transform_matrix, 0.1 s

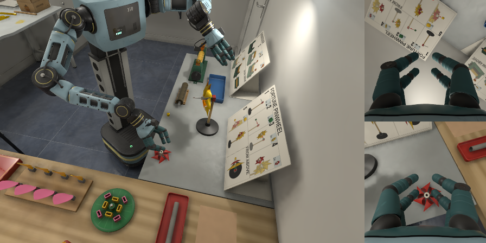R 627 -247 845, 70 23 -67, 25 -97 -7, 25, tips 19 -20 131, 19 21 131, -19 20 131, -19 -21 131. L 651 118 1112, 72 15 -68, -60 62 -50, 25, tips 19 21 131, 19 -20 131, -19 -21 131, -19 21 131. Base. Camera 998 -602 1535, -42 54 -73, 75 66 6
right matrix: 0.665 0.252 0.703 0.627 0.118 -0.965 0.234 -0.247 0.737 -0.072 -0.672 0.845; gripper: 0.025; thumb: 0.019 -0.020 0.131; index: 0.019 0.021 0.131; middle: -0.019 0.020 0.131; ring: -0.019 -0.021 0.131
left matrix: -0.345 -0.602 0.720 0.651 -0.772 0.618 0.147 0.118 -0.534 -0.505 -0.678 1.112; gripper: 0.025; thumb: 0.019 0.021 0.131; index: 0.019 -0.020 0.131; middle: -0.019 -0.021 0.131; ring: -0.019 0.021 0.131
base: 0.000 0.000 0.000

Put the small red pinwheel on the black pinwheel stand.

right matrix: 0.639 0.303 0.707 0.628 0.199 -0.953 0.229 -0.249 0.743 -0.006 -0.670 0.841; thumb: 0.019 -0.021 0.132; index: 0.019 0.021 0.132; middle: -0.019 0.021 0.131
